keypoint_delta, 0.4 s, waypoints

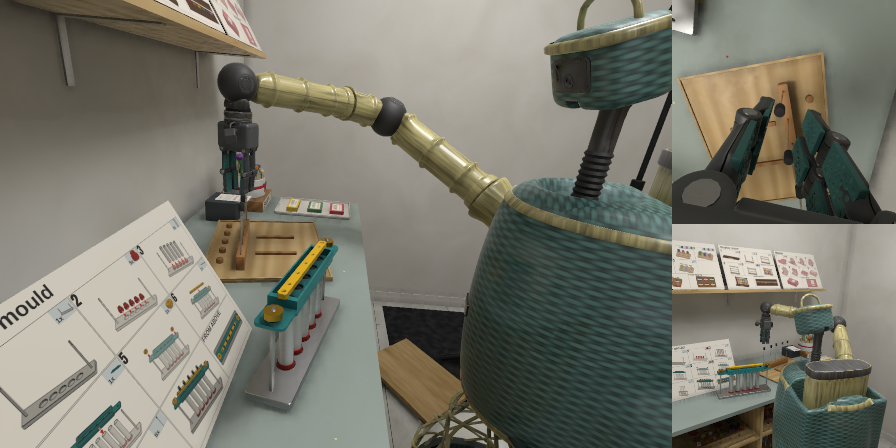R -219 235 864, 0 100 0, -96 0 29, 32. Base. Camera 474, 3 35 94, 100 -8 0

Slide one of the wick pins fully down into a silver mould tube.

R509545490494502509495499509 B500500500
